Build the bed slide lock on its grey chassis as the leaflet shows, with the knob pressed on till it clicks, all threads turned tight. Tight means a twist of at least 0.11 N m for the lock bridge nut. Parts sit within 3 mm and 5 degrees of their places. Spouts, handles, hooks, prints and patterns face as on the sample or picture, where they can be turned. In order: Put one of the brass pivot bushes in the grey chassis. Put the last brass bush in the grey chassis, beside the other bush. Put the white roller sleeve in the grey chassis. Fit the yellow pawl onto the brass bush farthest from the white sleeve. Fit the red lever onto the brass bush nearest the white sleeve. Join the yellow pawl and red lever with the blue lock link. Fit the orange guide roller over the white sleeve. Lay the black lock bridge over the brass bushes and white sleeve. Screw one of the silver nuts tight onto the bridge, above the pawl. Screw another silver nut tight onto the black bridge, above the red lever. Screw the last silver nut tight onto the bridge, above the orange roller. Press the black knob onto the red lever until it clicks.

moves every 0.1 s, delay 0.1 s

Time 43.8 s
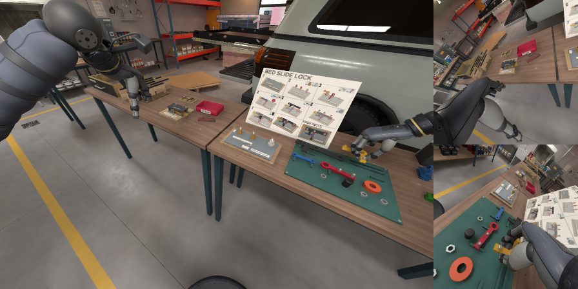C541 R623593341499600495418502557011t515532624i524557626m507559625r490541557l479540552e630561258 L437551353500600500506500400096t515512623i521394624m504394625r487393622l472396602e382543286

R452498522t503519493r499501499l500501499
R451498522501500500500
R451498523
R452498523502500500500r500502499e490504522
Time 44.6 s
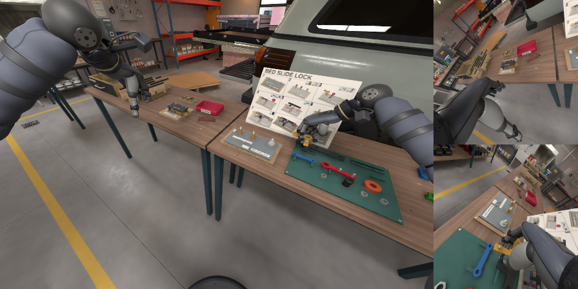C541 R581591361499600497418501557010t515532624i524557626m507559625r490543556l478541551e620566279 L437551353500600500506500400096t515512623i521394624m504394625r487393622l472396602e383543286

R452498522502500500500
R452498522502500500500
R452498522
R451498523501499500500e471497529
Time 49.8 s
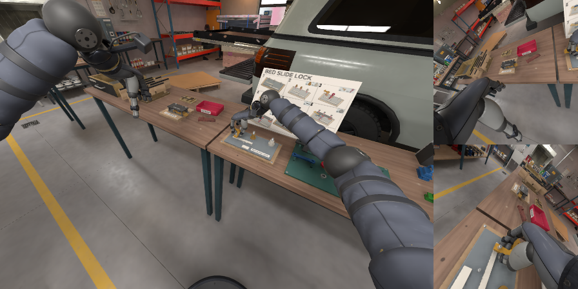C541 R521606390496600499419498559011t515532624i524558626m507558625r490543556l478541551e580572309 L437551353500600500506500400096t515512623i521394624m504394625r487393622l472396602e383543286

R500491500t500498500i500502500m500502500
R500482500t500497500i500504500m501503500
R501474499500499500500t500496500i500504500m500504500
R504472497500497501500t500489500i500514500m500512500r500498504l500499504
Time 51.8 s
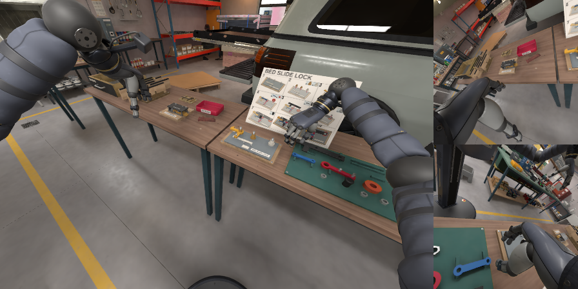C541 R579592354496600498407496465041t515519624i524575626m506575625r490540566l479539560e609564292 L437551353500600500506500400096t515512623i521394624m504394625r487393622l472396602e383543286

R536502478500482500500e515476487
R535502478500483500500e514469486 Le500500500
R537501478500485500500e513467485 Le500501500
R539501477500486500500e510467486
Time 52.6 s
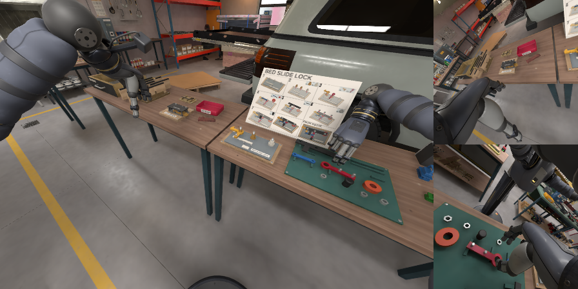C541 R608595337496600497430495429041t515519624i524575626m506575625r490540566l479539560e618544282 L437551353500600500506500400096t515512623i521394624m504394625r487393622l472396602e383543287

R504513498500499499500
R500508500
hold
hold
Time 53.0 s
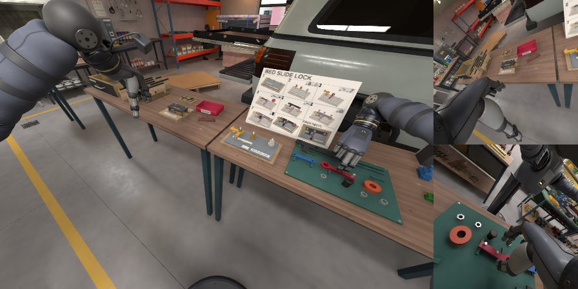C541 R612600334497600497432496427041t515519624i524575626m506575625r490540566l479539560e619546281 L437551353500600500506500400096t515512623i521394624m504394625r487393622l472396602e383543286

hold
hold
R501506500t500505500i499493499m500495500
R501513500
R500517500t500505500i500494500
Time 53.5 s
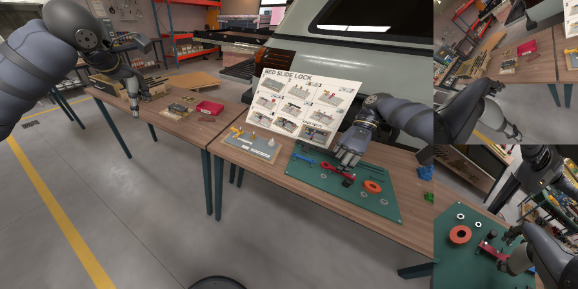C541 R612601334497600497432496427040t515519624i524574626m506574625r490540566l479539560e619546281 L437551353500600500506500400096t515512623i521394624m504394625r487393622l472396602e383543286

R500516500t500504500i500496500m500495500
R500512500t500504500i500496500m500495500
R500508500t500504500i500495500m500495500
Rt500504500i500495500m500495500
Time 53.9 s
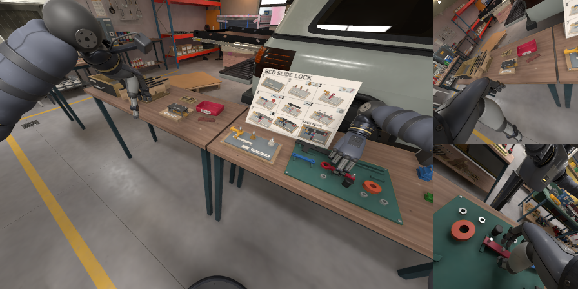C541 R612608334497600497432496427025t515526624i524566625m506566625r490540566l479539560e619549281 L437551353500600500506500400096t515512623i521394624m504394625r487393622l472396602e383543286

Rt500504500i500495500m500495500
Rt500504500i500495500m500495500
Rt500504500i500495500m500495500
Rt500504500i500495500m500495500
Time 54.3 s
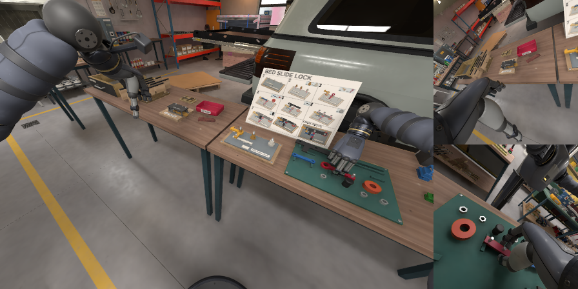C541 R612609334497600497432496427015t515530624i524560626m506561625r490540566l479539560e619549281 L437551353500600500506500400096t515512623i521394624m504394625r487393622l472396602e383543286

Rt499500500i500499500m500495500
Rt500507498i499497499m500498499r500500499
Rt501516495i499494497m499495497r500500497l500500497
R500499500t502522492i498491496m499493495
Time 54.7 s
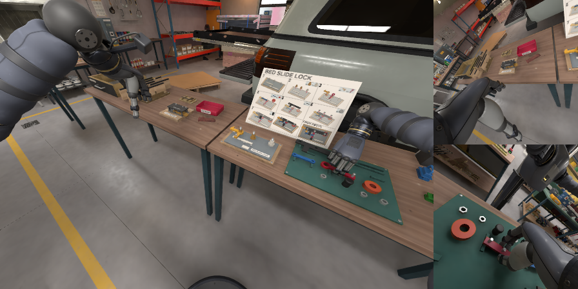C541 R612609334497600497432496427013t515530625i524558626m506558626r490540566l479539559e619549281 L437551353500600500506500400096t515512623i521394624m504394625r487393622l472396602e383543286

R500495499m499492496r500500497
R500487499i498490497m500491496r500500497l501501498
R499479500500501500500t502519494l501501498
R493471503500505500500m500490496r500500497l501501498e499487500
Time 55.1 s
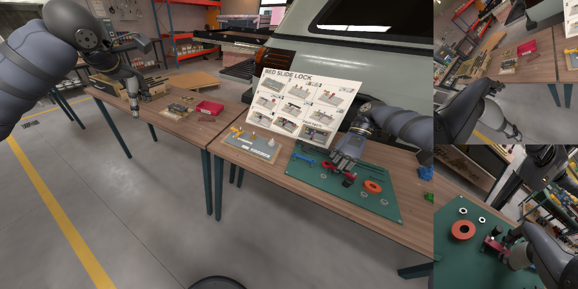C541 R612605334497600497432496427011t515533624i523559625m506559625r490540562l479540556e619548281 L437551353500600500506500400096t515512623i521394624m504394625r487393622l472396602e382543286

R486467507500510500500i498489496r500500497l500500498
R474475514500514500500
R464486520500517500500r500501497l500500498
R460494522499518500500
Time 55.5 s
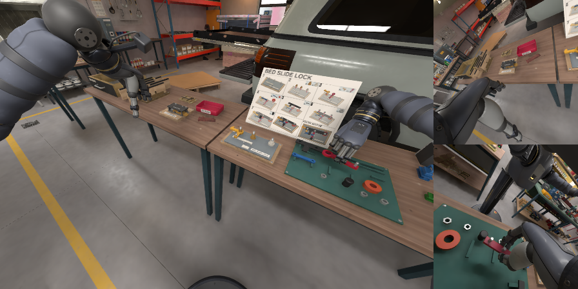C541 R606594338497600498423496436011t515532624i523558625m507558625r490540559l479540554e618543281 L437551353500600500506500400096t515512623i521394624m504394625r487393622l472396602e383543286

R462497521500519501500
R465498519500519501500t502520493r499501499l500501498e496495503
R467498517500519500500e497495502
R468497517501519500500e498496503
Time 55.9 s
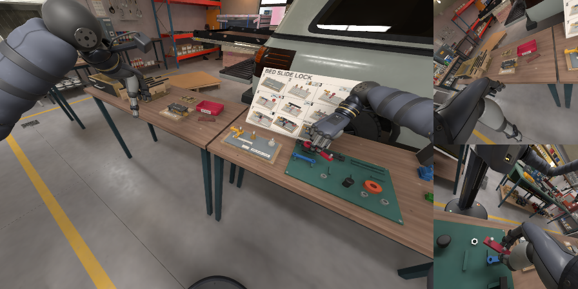C541 R588592348496600498407495463011t515532624i523558625m507558625r490542557l479541552e615542284 L437551353500600500506500400096t515512623i521394624m504394625r487393622l472396602e383543286

R468498517501519500500r500501499
R469498517500519501500
R469498517500519501500
R469498517501519500500
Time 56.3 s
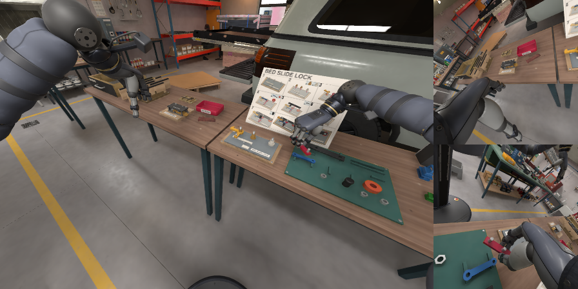C541 R576592354495600499401495487011t515532624i523558625m507558625r490542556l478541551e615541285 L437551353500600500506500400096t515512623i521394624m504394625r487393622l472396602e383543286

R469497517501519500500
R468497517501519500500e494491505
R467498517501518500500
R465498518500518500500
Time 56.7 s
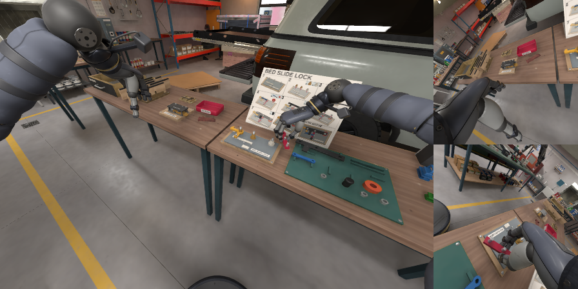C541 R562591362495600500401495515011t515532624i523558625m507558625r490543556l478541551e612539287 L437551353500600500506500400096t515512623i521394624m504394625r487393622l472396602e383543286

R463498520500519501500
R460497522501519501500e480485515
R458498523501518500500e477488517
R464504519500514500500e479498517
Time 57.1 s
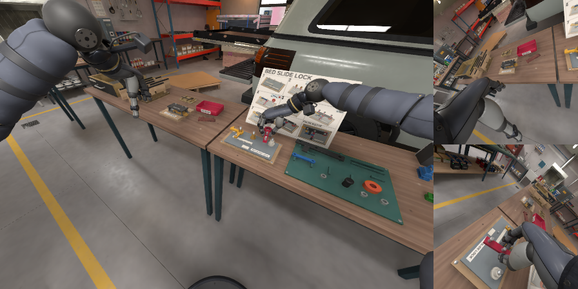C541 R544590372495600501411495545011t515532624i523558625m507558625r490543556l478541551e603533294 L437551353500600500506500400096t515512623i521394624m504394625r487393622l472396602e382543286

R473512514500510500500
R487515508
R496513502
R501507499
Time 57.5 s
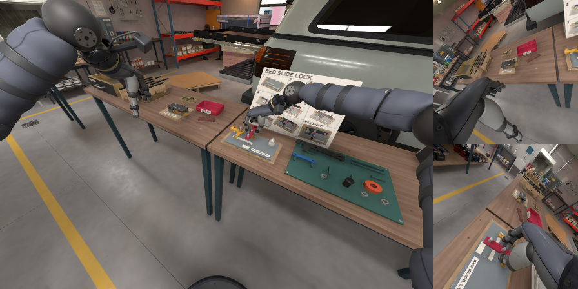C541 R534595377495600501417495555011t515532624i523558625m507558625r490543556l478541551e599535298 L437551353500600500506500400096t515512623i521394624m504394625r487393622l472396602e383543286

R501502499
hold
hold
hold
hold
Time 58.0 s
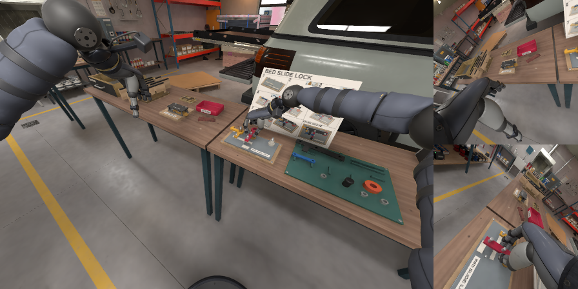C541 R534597377495600502417495555011t515532624i523558625m507558625r490543556l478541551e599535299 L437551353500600500506500400096t515512623i521394624m504394625r487393622l472396602e383543286

R499501500501500499500
R498503501502500498500
R497506499504500496500
R498509497507500495500
R498511496508500495500
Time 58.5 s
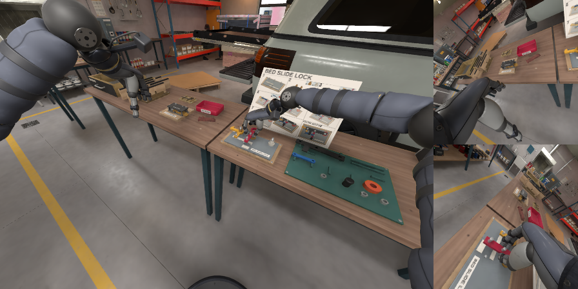C541 R534599377499600506416496555011t515532624i523558625m507558625r490543556l478541551e598534298 L437551353500600500506500400096t515512623i521394624m504394625r487393622l472396602e383543286

R499510497508500495500
R499508498505500497500e501500500
R500505500e503506500
R501503501
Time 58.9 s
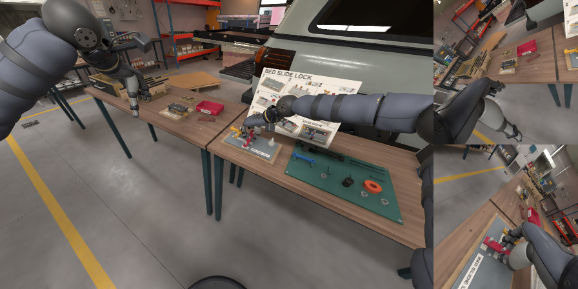C541 R534603377505599515416496555011t515532624i523558625m507558625r490543556l478541551e599534298 L437551353500600500506500400096t515512623i521394624m504394625r487393622l472396602e383543286

R501502502
R501500502498500501500
R501499502495500503500
R502498502491500506500
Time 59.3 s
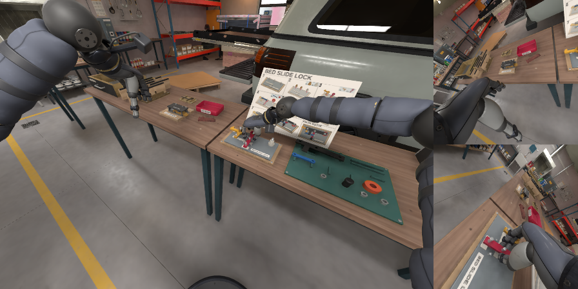C541 R534604377504599513416496555011t515532624i523558625m507558625r490543556l478541551e599536299 L437551353500600500506500400096t515512623i521394624m504394625r487393622l472396602e383543286

R502498502489500508500i499491497m499490495
R501499501492500506500
hold
R499499499
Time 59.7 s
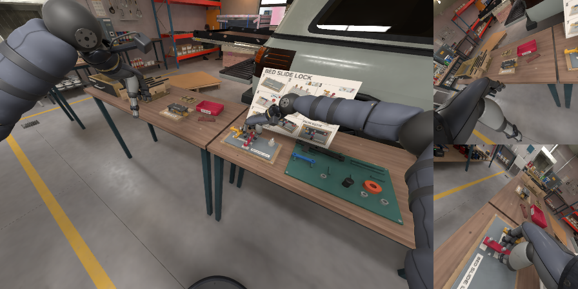C541 R534604378495600501417495555011t515532624i524558626m506558625r490543556l478541551e599541300 L437551353500600500506500400096t515512623i521394624m504394625r487393622l472396602e382543286

hold
R500499499
hold
hold
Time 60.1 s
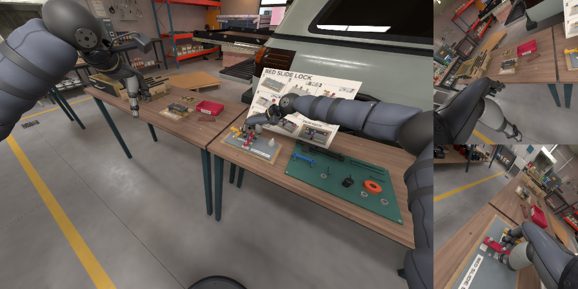C541 R534603377495600501417495555011t515532624i524558626m506558625r490543556l478541551e599541300 L437551353500600500506500400096t515512623i521394624m504394625r487393622l472396602e383543286

hold
R500501500
R500503500
R500504499
R500503499
hold
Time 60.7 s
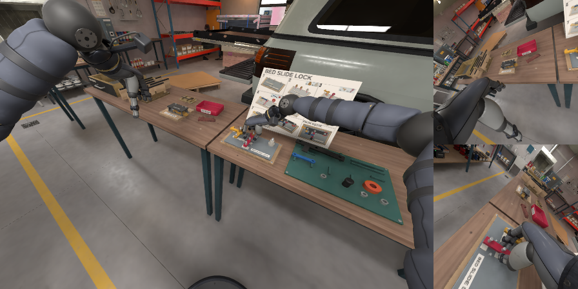C541 R534605377495600501417495555011t515532624i524558626m506558625r490543556l478541551e599542300 L437551353500600500506500400096t515512623i521394624m504394625r487393622l472396602e383543286

hold
Rt502515495i499493497m499493496
R500497500t501505499i500498499m500497499
R500490500t500499500i500501500m500501500
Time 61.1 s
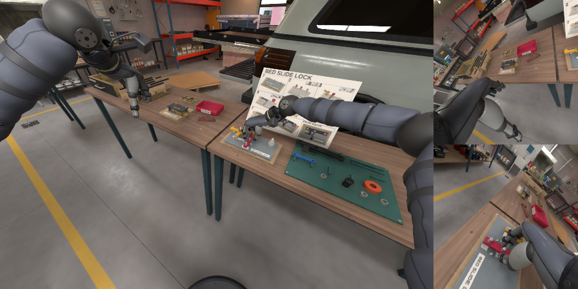C541 R534605377495600501417495555011t515532624i524558625m506558625r490543556l478541551e599542300 L437551353500600500506500400096t515512623i521394624m504394625r487393622l472396602e383543286

R500482500t500498500i500502500m500502500
R501477499500502500500t500497500i500503500m500503500
R503475498500505500500t500495500i500507500m500506500r500500501l500500501e502482494
R510476495500510500500t500488500i500514500m500514500r500500503l500499503
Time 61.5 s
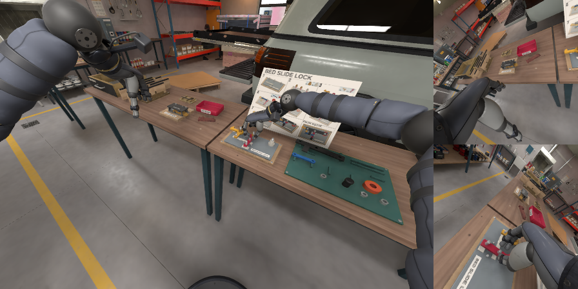C541 R534597377495600501418495557016t515530624i524561625m506561625r490543556l478541551e600537298 L437551353500600500506500400096t515512623i521394624m504394625r487393622l472396602e383543286

R518479491500515499500t500491500r500499503
R523488488500518499500r500498507l501498506
R524496488500518500500l500499504e519493480
R523501489500518500500r500500504e519501482
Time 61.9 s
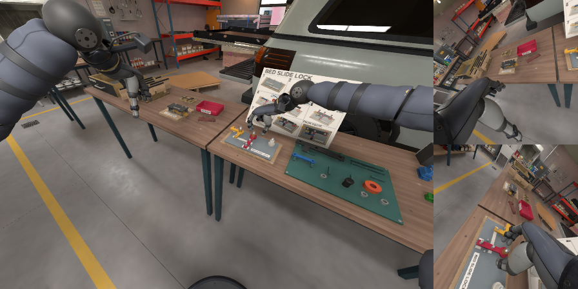C541 R542590373496600503433496574039t515520625i524574625m506574625r490541561l478540555e607530290 L437551353500600500506500400096t515512623i521394624m504394625r487393622l472396602e383543286

R521502490500518500500r500500502l500500502e516500483
R519502490500518500500r500500502e514500484
R518501490500518500500l501500502e513503486
R518501490500518500500e513506487
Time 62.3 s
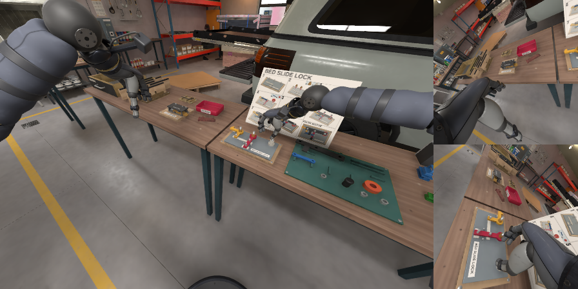C541 R551591369497600504455495589039t515520625i524574625m506574625r490541565l478539558e613530283 L437551353500600500506500400096t515512623i521394624m504394625r487393622l472396602e383543286

R519501491500519500500e512508488
R519501491500519500500e511509489
R518501491500518499500e509511492
R517501491500518499500e508508492
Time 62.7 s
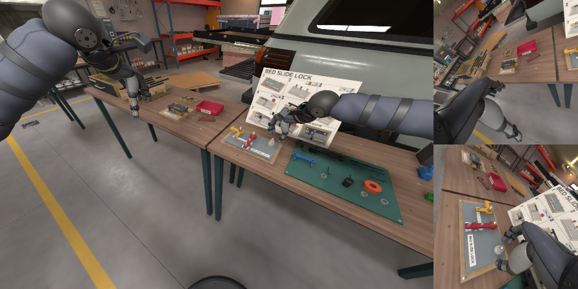C541 R558592366498600505478495597039t515520625i524574625m506574625r490541566l479539559e617533279 L437551353500600500506500400096t515512623i521394624m504394625r487393622l472396602e383543286

R518502491500518500500e505502493
R518501491500518500500
R518502491500518500500
R519502490500518500500
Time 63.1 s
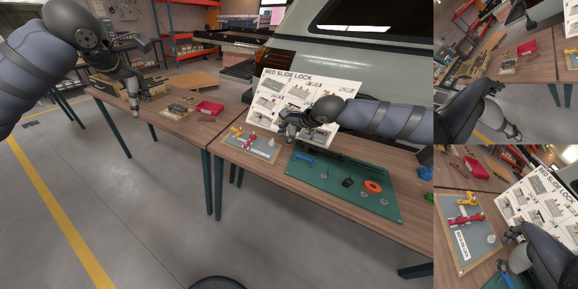C541 R566592362500600505504495600039t515520625i524574625m506574625r490541566l479539559e620535275 L437551353500600500506500400096t515512623i521394624m504394625r487393622l472396602e383543286

R520501490499518500500
R521501490499518499500
R522502489500518499500
R523504488500518500500
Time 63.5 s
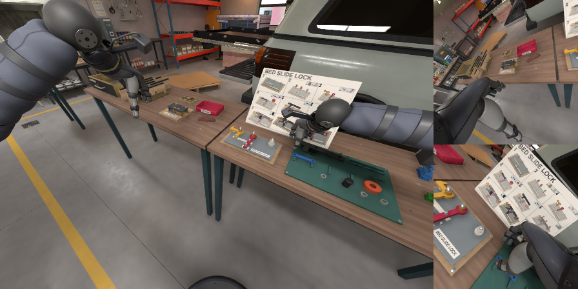C541 R575593357501600505531495595039t515520625i524574625m506574625r490541566l479539559e622537272 L437551353500600500506500400096t515512623i521394624m504394625r487393622l472396602e383543286

R524507488500518500500
R520514490500516499500
R514520493500512499500
R507520497500507500500
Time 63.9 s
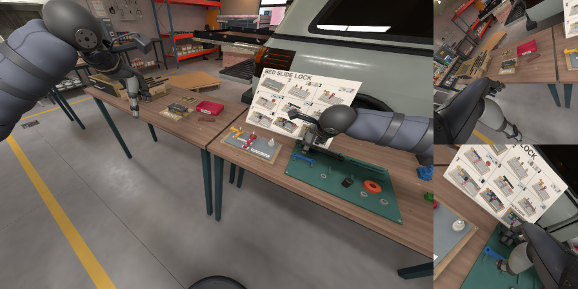C541 R585596353503600505555494584039t515520625i524574625m506574625r490541566l479539559e624539270 L437551353500600500506500400096t515512623i521394624m504394625r487393622l472396602e382543286

R502515499
R500507500
R499502500
hold
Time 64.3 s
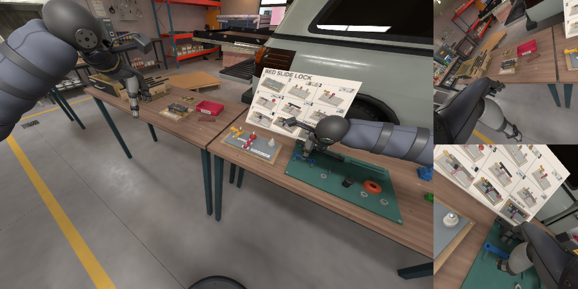C541 R587603352503600505560494580039t515520625i524574625m506574625r490541566l479539559e624541270 L437551353500600500506500400096t515512623i521394624m504394625r487393622l472396602e383543286

hold
hold
R501504500499497500500t500505500i500495500m500495500
R501509500500494500500
R500512500t500505500i500495500m500495500
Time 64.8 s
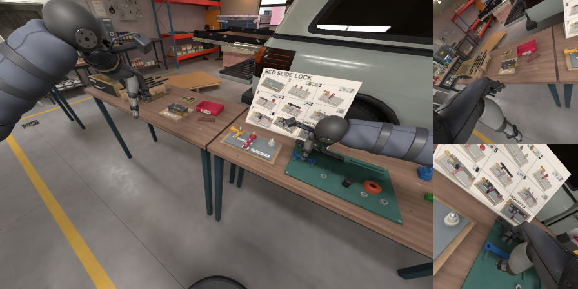C541 R587604352503600504558495581038t515520625i524573625m506573625r490541566l479539559e624541270 L437551353500600500506500400096t515512623i521394624m504394625r487393622l472396602e383543286

R500511499t500505500i500495500m500495500
R500508500t500504500i500495500m500495500
R500506500t500504500i500495500m500495500
Rt500505500i500495500m500495500
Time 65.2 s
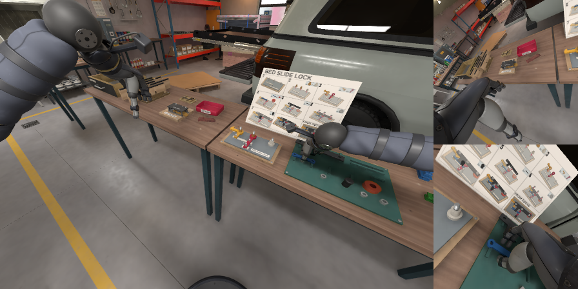C541 R587608352503600505555494583023t516527625i524566625m506566625r490541566l479539559e625543270 L437551353500600500506500400096t515512623i521394624m504394625r487393622l472396602e383543286

R500501500i500495500m500495500
Rt499505500i500495500m500495500
Rt499505500i500494500m500495500
Rt500505500i500494500m500495500
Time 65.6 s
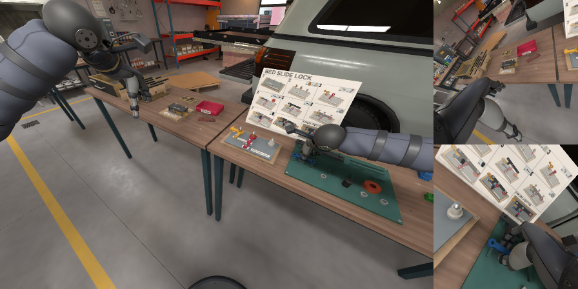C541 R587609352503600505555494583013t515532625i524560626m506560625r490541566l479539559e625543270 L437551353500600500506500400096t515512623i521394624m504394625r487393622l472396602e383543286

Rt500502499i499499499m500499499
Rt501508497i499497498m500497498r500500499
Rt502515495i498495498m500495497r500500497l500500497
R500498500t502519493i499492497m500492496
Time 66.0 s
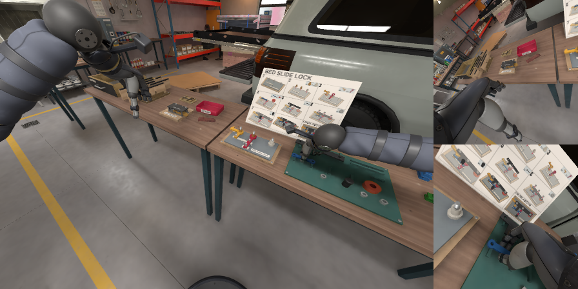C541 R587609352503600505555494583011t515532625i524559625m506559625r490541566l479539559e625543270 L437551353500600500506500400096t515512623i521394624m504394625r487393622l472396602e383543286

R500494499t502517494r500500497l501500497
R500487499i498491497r500500497l501501498
R499480500i498491497l501501498
R494471503r500500497l500500498
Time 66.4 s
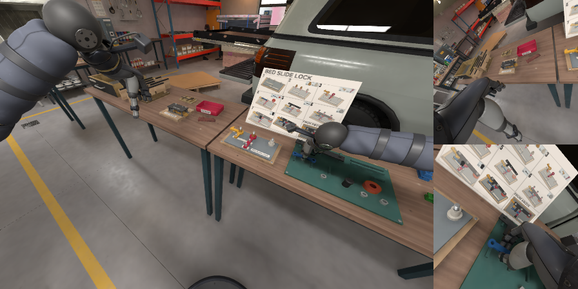C541 R587605352503600505556494583009t515534624i524558625m507558625r490540561l479540555e625543269 L437551353500600500506500400096t515512623i521394624m504394625r487393622l472396602e383543286

R486467507l500500498
R470475514r500501497l500500498
R457485521e471479538
R450493525r500501498l500501498e464480543
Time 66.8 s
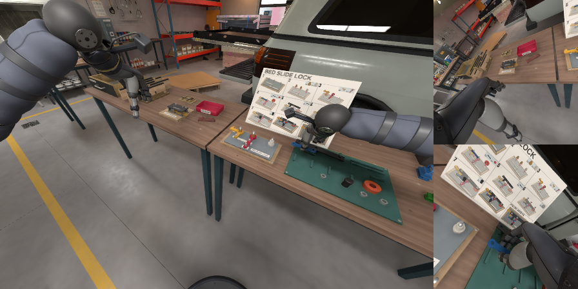C541 R577594356502600505555494583009t515534624i524558625m507558625r490541558l479540553e618536279 L437551353500600500506500400096t515512623i521394624m504394625r487393622l472396602e382543287

R449495525e461485541
R449497524r499501498e460490538
R450496523500500500500e458492535
R450496524e456494532
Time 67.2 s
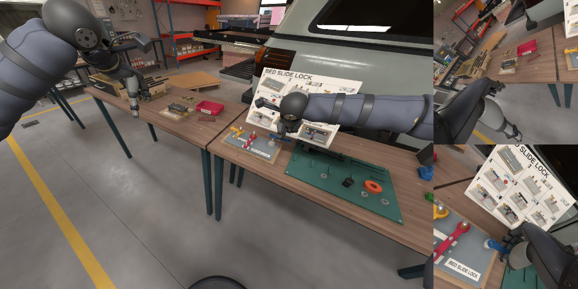C541 R559592366503600505555495583009t515534624i524558625m507558625r490542557l478541551e605531292 L437551353500600500506500400096t515512623i521394624m504394625r487393622l472396602e383543286

R450497524e454497529
R450499524e453500526
R453502523e454503523
R466512516
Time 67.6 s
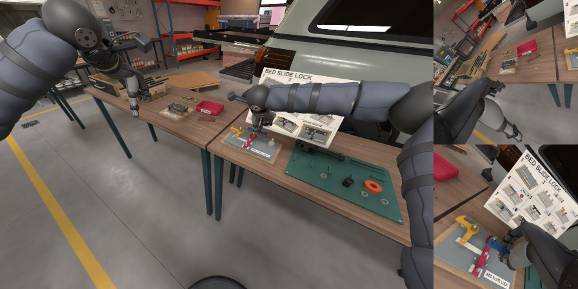C541 R534591377503600504555495583009t515534624i524558625m507558625r490542556l478541551e580530307 L437551353500600500506500400096t515512623i521394624m504394625r487393622l472396602e383543286

R480522509
R493522504
R499516501
R501508499
